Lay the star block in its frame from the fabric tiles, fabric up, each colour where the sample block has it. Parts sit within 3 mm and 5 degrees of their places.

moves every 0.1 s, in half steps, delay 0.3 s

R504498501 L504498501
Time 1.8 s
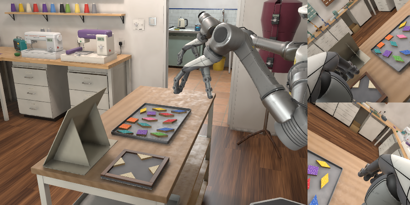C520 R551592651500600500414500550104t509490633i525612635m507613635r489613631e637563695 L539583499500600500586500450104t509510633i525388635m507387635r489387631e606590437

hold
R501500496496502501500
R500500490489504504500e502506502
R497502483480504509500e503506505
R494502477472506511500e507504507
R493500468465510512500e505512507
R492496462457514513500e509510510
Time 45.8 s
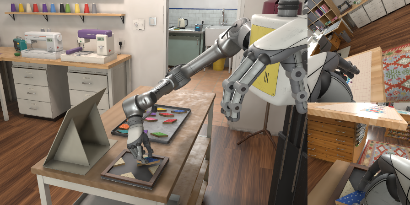C520 R497653498544588484465500406015t516528622i518571624m507547572r489545564e532598601 L547543358500600500599500515104t509510633i525388635m507387635r489387631e639550352

R499506504
R497506504t500503499m500500501r500500501
R498504502
R500504502t500504499
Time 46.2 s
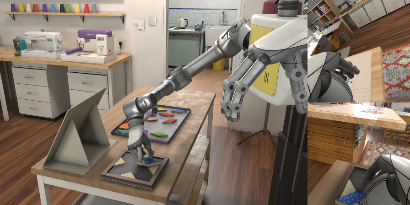C520 R497655498545587481463499407015t516528622i518571624m507547573r489545565e534599601 L547543358500600500599500515104t509510633i525388635m507387635r489387631e639550352

R504504503t500504499
R504506501t500504499
R504506501t499504499
R502504502t499504499
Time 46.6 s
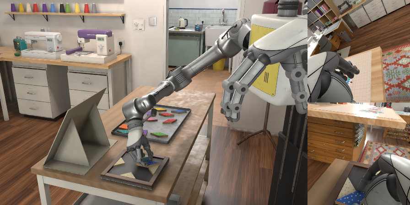C520 R497656498545587481463499407015t516528622i518571624m507547573r489545565e534600601 L547543358500600500599500515104t509510633i525388635m507387635r489387631e639550352

Rt499504499
Rt499504499
Rt499504499
R502500502t499504499
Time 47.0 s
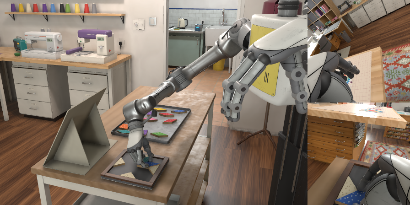C520 R497657498545587481463499407015t516528622i518571624m507547573r489545565e534600601 L547543358500600500599500515104t509510633i525388635m507387635r489387631e639550352

Rt499502499i500498499
Rt500501500i500499500
Rt500499500i500501500
hold
Rt500498500i500502500
Ri500502500
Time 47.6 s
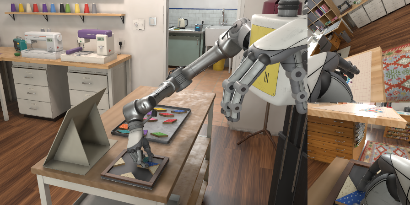C520 R497657498545587481463499407015t516527622i518571624m507547573r489545565e534600601 L547543358500600500599500515104t509510633i525388635m507387635r489387631e639550352

Rt499496500i499505500
Rt499493500i499508500m500500503r500499502
Rt499495500m500500505r500499504
Rt500498500m500500505r500499504
Rr500500503
Rm500500502r500500502
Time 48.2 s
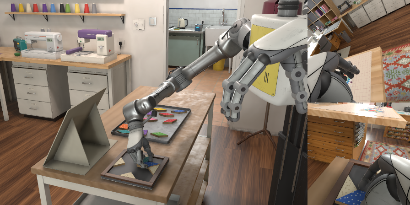C520 R497658498545587481463499407023t515523622i517577624m507547574r489544566e534600601 L547543358500600500599500515104t509510633i525388635m507387635r489387631e639550352

R502494502
R502484502
R503476509
R505474527
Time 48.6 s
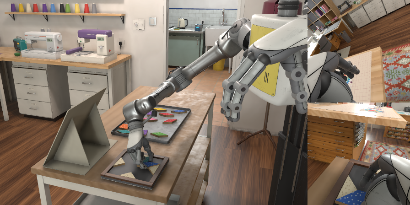C520 R497658498545587481463499407027t515521622i517581624m507547580r489543571e534600601 L547543358500600500599500515104t509510633i525388635m507387635r489387631e639550352

R505474552
R505480576500502500500
R505490592
R503494602
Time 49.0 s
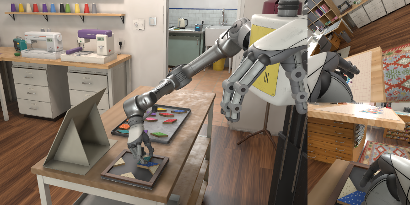C520 R497653502545587481463499407027t515521622i517581624m507547580r489543571e534598604 L547543358500600500599500514104t509510633i525388635m507387635r489387631e639550352

R498496605
R492500606500502498500e525466555
R486500607
R482498606
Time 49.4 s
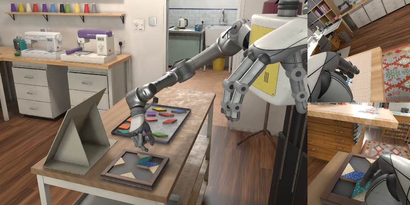C520 R498651522544588481462499408027t515521622i517581624m507547580r489543571e540593617 L547543359500600500599500514104t509510633i525388635m507387635r489387631e639550352

R476498605502500500500
R470500602502502500500
R465500599
R461498599
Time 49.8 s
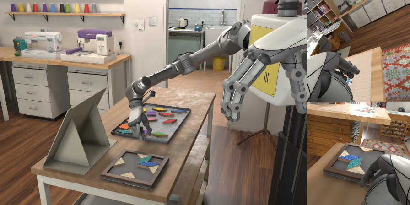C520 R494651544544588480461499408027t515521622i517581624m507547580r489543571e546586629 L547543359500600500599500515104t509510633i525388635m507387635r489387631e639550352

R455498596502500500500
R450498593502502500500
R446500590
R445502586
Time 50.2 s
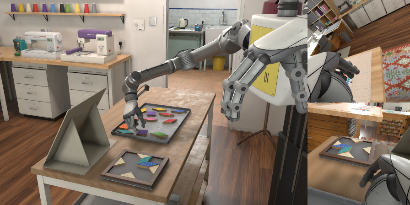C520 R485651566543588480460499408027t515521622i517581624m507547580r489543571e548582633 L547543359500600500599500515104t509510633i525388635m507387635r489387631e639550352

R442502579504500501500e446488460
R446504568e439486451
R454506553
R467510537502500500500
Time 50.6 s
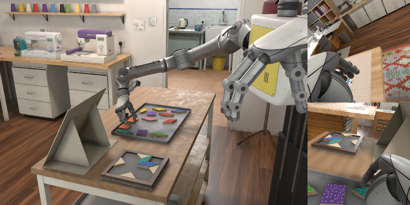C520 R473651585543588479459499409027t515521622i517581624m507547580r489543571e542581629 L547543359500600500599500515104t509510633i525388635m507387635r489387631e639550352

R478510525
R490506510
hold
hold
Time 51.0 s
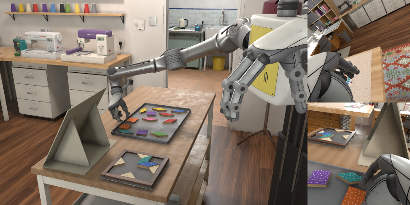C520 R464653596543588479458499409027t515521622i517581624m507547580r489543571e530579618 L547543359500600500599500515104t509510633i525388635m507387635r489387631e639550352

hold
hold
R502498500
R502498498
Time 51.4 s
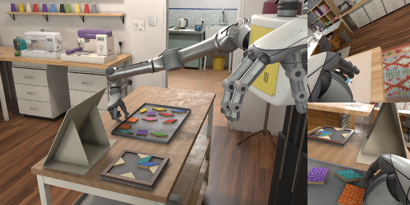C520 R463654597543588480458500409027t515521622i517581624m507547580r489543571e527578615 L547543359500600500599500515104t509510633i525388635m507387635r489387631e639550352

hold
hold
R511506486t500499500
R515514470t499496501i499504501
R515518472t499495502i500504502
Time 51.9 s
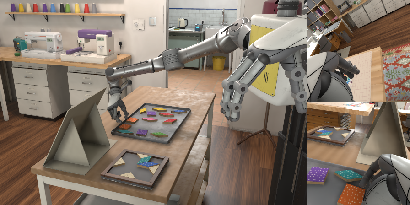C520 R462654596543588480459500409027t515521622i517581624m507547580r489543571e527579615 L547543359500600500599500515104t509510633i525388635m507387635r489387631e639550352

R511518484
R505518493500502500500
R502514498t500500501
R502508500
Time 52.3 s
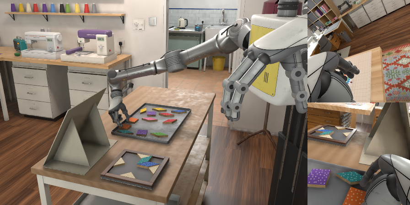C520 R465657591543588481459500409033t514517624i516585626m507547580r489543571e530581617 L547543359500600500599500515104t509510633i525388635m507387635r489387631e639550352

hold
hold
hold
Rt501503497i500497497
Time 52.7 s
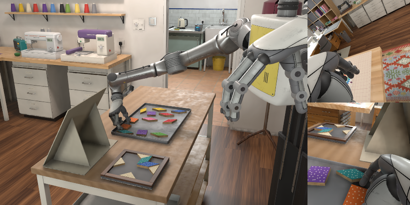C520 R465660591543588480458500409033t514516625i517585626m507547580r489543571e530583615 L547543359500600500599500515104t509510633i525388635m507387635r489387631e639550352

Rt501504497i500495497
Rt501504498
Ri500496500
Ri500495501
Rt499498502i500499500
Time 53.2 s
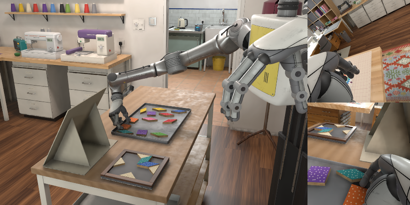C520 R465660591543588480458500409028t515520623i517581623m507547580r489543571e530583615 L547543359500600500599500515104t509510633i525388635m507387635r489387631e639550352

Rt500502501i501497498m500500498r500500498
Rt500503501m500500496r500500497
R502492500t500505498i500496499r500500497
R502480500t500505498m500500497r500500497
R511470496t500504498i500497500m500500497r500500497
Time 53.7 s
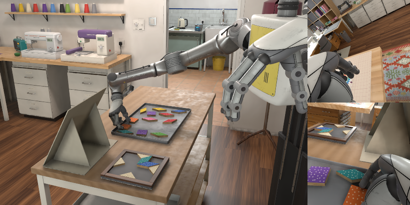C520 R465660591543588480458500409027t514519624i517579623m507547580r489543571e530583615 L547543359500600500599500515104t509510633i525388635m507387635r489387631e639550352

R525464484t501505498i501495499m500500497r500500497
R544466467500498502500i501494499m500500497r500501497e545488556
R561474450m500500497
R572484435498498500500t500505499r500501498
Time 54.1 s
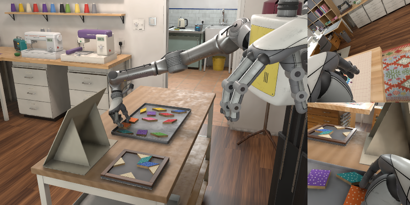C520 R465656590543588481458500409025t515521623i517578623m507547575r489544566e532582619 L547543359500600500599500514104t509510633i525388635m507387635r489387631e639550352

R576492426m500501498r500501498
R571496419
R567498414498498500500
R562500409
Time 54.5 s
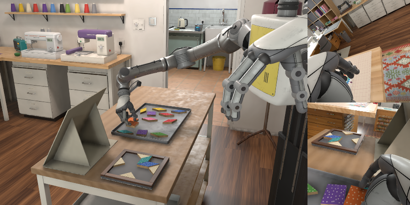C520 R477651580542589482460501409025t515521622i517578624m507547571r489545563e544580631 L547543359500600500599500515104t509510633i525388635m507387635r489387631e639550352

R557500406496498499500e503512494
R549498403496498499500
R541498402498498500500
R534498398
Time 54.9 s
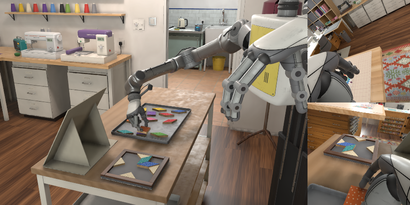C520 R492651562543589483461501408026t515521622i517578624m507548570r489545562e551581635 L547543359500600500599500515104t509510633i525388635m507387635r489387631e639550352

R528498395500498500500
R524500397
R516500397498498502500
R510502404498498502500
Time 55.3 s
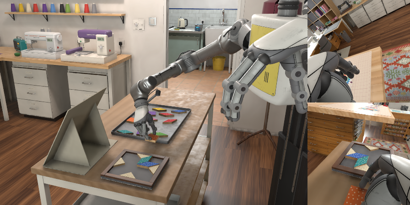C520 R501651540543588483462500407026t515521622i517578624m507548570r489545562e549586631 L547543359500600500599500515104t509510633i525388635m507387635r489387631e639550352

R506504418
R503506436500498500500
R500508453
R501508472
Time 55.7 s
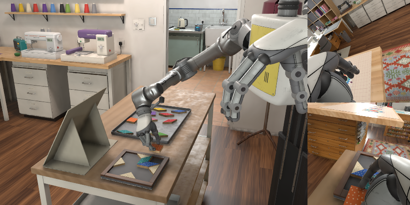C520 R505651518544588483464500407026t515521622i517578624m507548570r489545562e542593619 L547543358500600500599500515104t509510633i525388635m507387635r489387631e639550352

R502502488
hold
hold
hold
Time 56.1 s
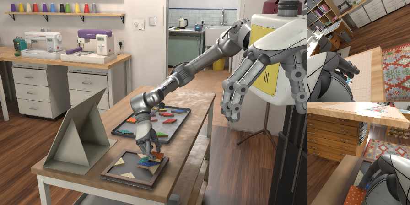C520 R505653506545588484465501406026t515521622i517578624m507548570r489545562e538597611 L547543358500600500599500515104t509510633i525388635m507387635r489387631e639550352

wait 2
R499498504
hold
R501498504
hold
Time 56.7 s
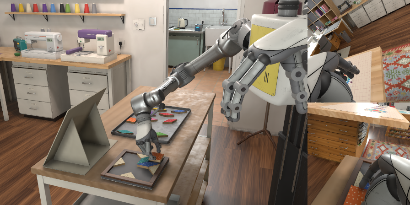C520 R505653506544588484465500406026t515521622i517578624m507548570r489545562e538597611 L547543358500600500599500515104t509510633i525388635m507387635r489387631e639550352

hold
hold
R504502503496502499500
R506506503496506497500
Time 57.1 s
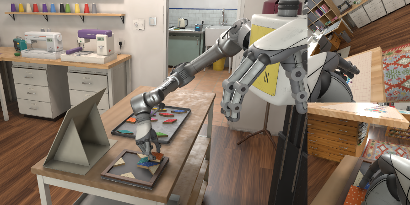C520 R505653506544588484465500406026t515521622i517578624m507548570r489545562e538597611 L547543358500600500599500515104t509510633i525388635m507387635r489387631e639550352

R506508503
R502508500498502500500
R498506500498500500500
R496504499
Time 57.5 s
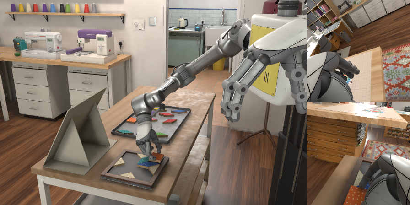C520 R505654506545587481463500407026t515521622i517578624m507548570r489545562e540598611 L547543358500600500599500515104t509510633i525388635m507387635r489387631e639550352

R498504500
R500504500
R502504502
hold
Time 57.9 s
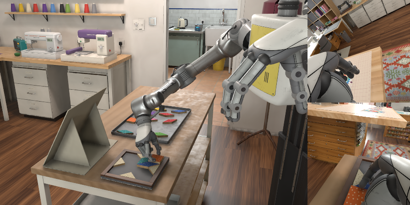C520 R505655506545587481462499407026t515521622i517578624m507548570r489545562e540599611 L547543358500600500599500515104t509510633i525388635m507387635r489387631e639550352

R504500503
hold
hold
hold
Rt501502500i500497499
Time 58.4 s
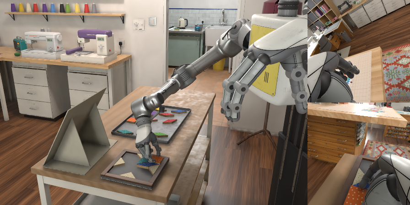C520 R505657506545587481462499407026t515521622i517578624m507548570r489545562e540599610 L547543358500600500599500515104t509510633i525388635m507387635r489387631e639550352

Rt500499500i500499500
Ri500501500
Rt500499500
Rt500498500i500503500m500500501r500500501
Rt500498501i500504500m500499505r500499505
Rt500499500i499503500m500499507r500499506
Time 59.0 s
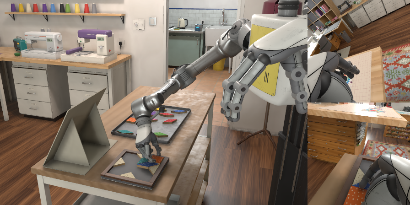C520 R505656506545587481462499407026t515520622i517578624m507548570r489545562e540599610 L547543358500600500599500515104t509510633i525388635m507387635r489387631e639550352

Rm500500506r500499506
R502492502m500500505r500499504
R502482502r500499503
R504476515500508500500
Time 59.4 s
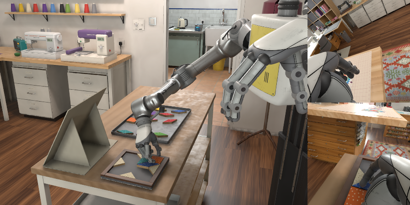C520 R505656506545587481462499407030t514518623i517582624m507547575r489544566e540599610 L547543358500600500599500515104t509510633i525388635m507387635r489387631e639550352

R510476538500520500500m500500501r500500501
R517482558500530500500
R522490571500536500500
R524496575500538500500
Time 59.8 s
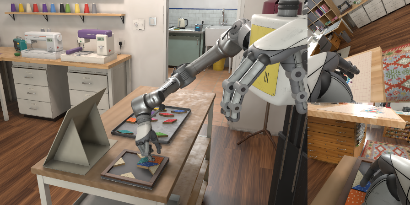C520 R505653507545587480460499408029t514519622i516582624m507547579r489543571e541598612 L547543358500600500599500515104t509510633i525388635m507387635r489387631e639550352

R522498575500538500500
R522500575500536500500
R522502575500536500500
R524502575500538500500
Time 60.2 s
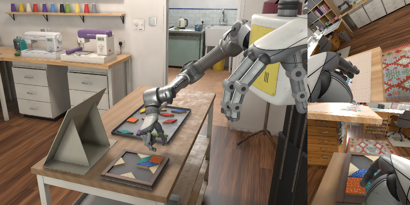C520 R508651520538587470438499421030t514519622i516582624m507547580r489543571e556597627 L547543359500600500599500514104t509510633i525388635m507387635r489387631e639550352

R524502575500538500500
R524502575500538500500
R524502575500538500500
R524502575502538500500
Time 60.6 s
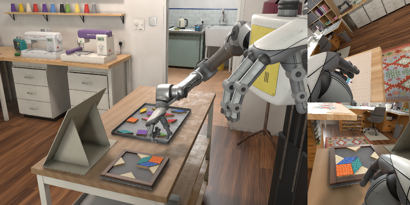C520 R512651536528587460419499441030t514519622i516582624m507547580r489543571e576597637 L547543358500600500599500515104t509510633i525388635m507387635r489387631e639550352

R522502575502538500500
R522502575500538500500
R524502573500538500500
R524502573502538500500
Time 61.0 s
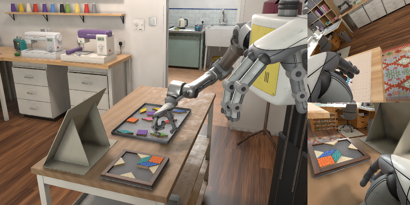C520 R516650552516588454406499466030t514519622i516582624m507547580r489543571e598597641 L547543359500600500599500515104t509510633i525388635m507387635r489387631e639550352

R522502573502538500500
R522504573502538500500
R524504573502538498500
R524502573502538498500
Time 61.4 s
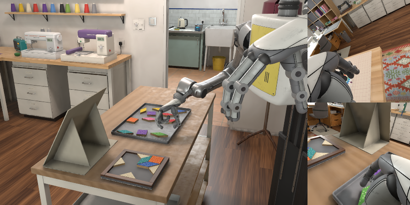C520 R519650567502588452400499494030t514519622i516582624m507547580r489543571e619598639 L547543359500600500599500515104t509510633i525388635m507387635r489387631e639550352

R522502573502538500500
R522504573500538500500
R522506573500540500500
R522506571502540498500
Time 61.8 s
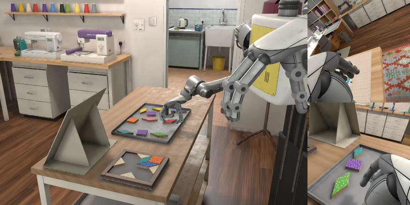C520 R523650583490588453402500521030t514519622i516582624m507547580r489543571e636600632 L547543359500600500599500515104t509510633i525388635m507387635r489387631e639549352

R523508569502538498500
R518512560502534500500
R514516547502528500500
R511514530500518498500
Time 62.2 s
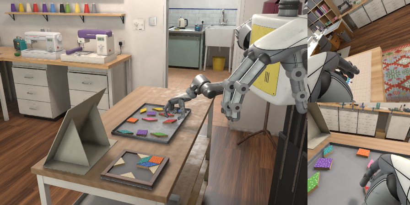C520 R527651598477588458412500548030t514519622i516582624m507547580r489543571e648603621 L547543359500600500599500515104t509510633i525388635m507387635r489387631e639549352

R506508515500508498500
hold
hold
hold
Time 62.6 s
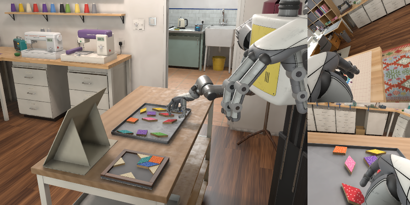C520 R529653608470588464424500564030t514519622i516582624m507547580r489543571e652607612 L547543358500600500599500515104t509510633i525388635m507387635r489387631e639549352

R502500500
hold
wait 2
R482508499t500501500i500499500
R464516498t500504500i500496499m500500498r500500499
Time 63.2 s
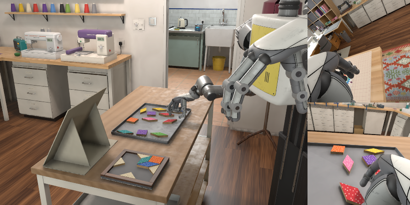C520 R529654609469588464424500565030t514519622i516582624m507547580r489543571e652608612 L547543359500600500599500515104t509510633i525388635m507387635r489387631e639549352

R467522501t500501500i500499500m499500500r500500501
R482522501t500501500i500498500r500500501
R492518501i500501500m500500501
R500514502
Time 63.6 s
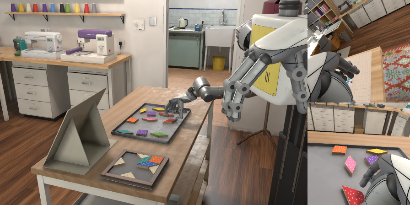C520 R524656608470588464424500565026t515521622i517580623m507547579r489543571e648610612 L548543358500600500599500515104t509510633i525388635m507387635r489387631e639549352

R502510502i500501500
Re502500500
hold
hold
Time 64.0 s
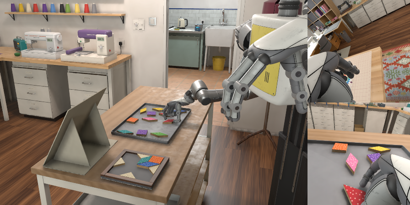C520 R523660608470588464424500565027t515521622i517580623m507547580r489543572e646613610 L547543359500600500599500515104t509510633i525388635m507387635r489387631e639549352

Rt500501500i500498500
Rt501505500i501495500
hold
Rt501504500i501495500
Rt501504500i500495500
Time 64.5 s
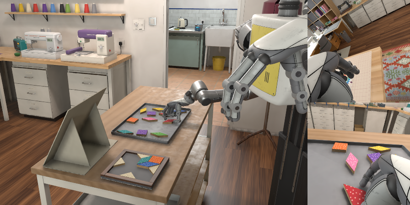C520 R523660608470588464424500565026t515521622i517580623m507547580r489543572e646613611 L547543359500600500599500515104t509510633i525388635m507387635r489387631e639549352

Rt501504500
Rt500504500i500495500
Rt500501500i500498500r500500499
Rt500503499i501496498m500500497r500500497
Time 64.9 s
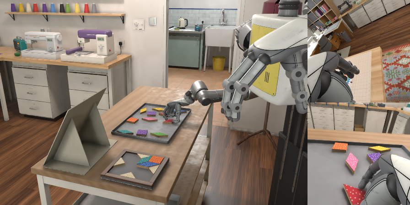C520 R523660608469588464424500565018t516526622i518574623m507547580r489543572e646613611 L547543359500600500599500515104t509510633i525388635m507387635r489387631e639549352

Rt500503499
R502498502t500505499i501495499m500500496r500500497
R502488502t500505499m500500497r500500497
R500476498t500505499m500500497r500500497
R494468485500494500500t500503500i500497499m500500497r500500497
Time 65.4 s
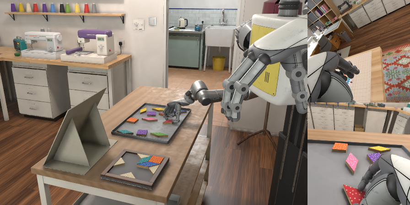C520 R523660608469588464424500565015t516528622i518572623m507547577r489543569e646613611 L547543359500600500599500515104t509510633i525388635m507387635r489387631e639549352

R487464469500486500500r500501498
R477470447500478500500t500503499
R468480426500472500500t500503499e455500535
R462488412498470500500e444506531
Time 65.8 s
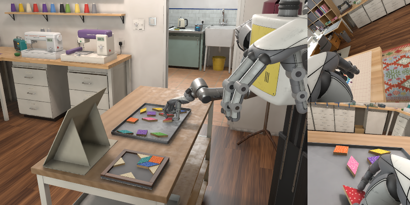C520 R522656607470588464423500564015t516528622i518572624m507547574r489543566e645612612 L547543359500600500599500515104t509510633i525388635m507387635r489387631e639549352

R461494408498468500500t500504499i501496498e435512523
R460498404500466500500t500505499i501495498e428516516
R460500404500468500500t500506499m500501499r500501499e423518513
R460498404498468500500m500501498r500501498
